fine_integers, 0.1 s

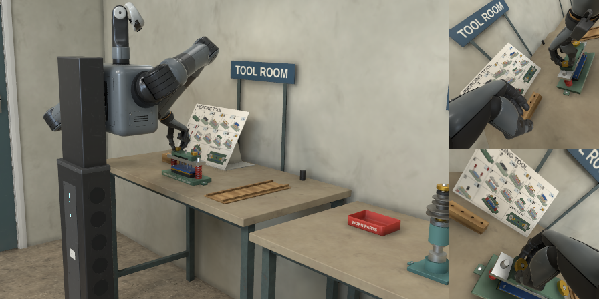R 403 152 933, 1 2 -100, 99 -14 0, 21, tips 16 27 124, 25 66 124, 6 63 125, -14 42 56. L 378 388 1016, 0 0 -100, -89 46 0, 18, tips 17 -29 124, 25 -64 125, 6 -64 125, -13 -40 67. Base. Camera -891 -1736 1393, 62 75 -20, 77 -64 1
40252,15169,93324,-23664,-20527,-230,2080,1637,2712,12358,2523,6576,12411,560,6306,12508,-1352,4239,5647,37793,38769,101561,16311,-26827,1,1828,1693,-2923,12392,2508,-6422,12451,560,-6381,12472,-1312,-4046,6663,0,0,0

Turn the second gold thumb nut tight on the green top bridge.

40259,15200,93321,-27754,-14641,-117,629,1908,3933,12012,2428,6037,12262,560,5662,12264,-1335,4204,5662,37802,38774,101573,16311,-26825,11,1780,1701,-2864,12390,2499,-6432,12451,560,-6375,12475,-1321,-4045,6674,2,0,4
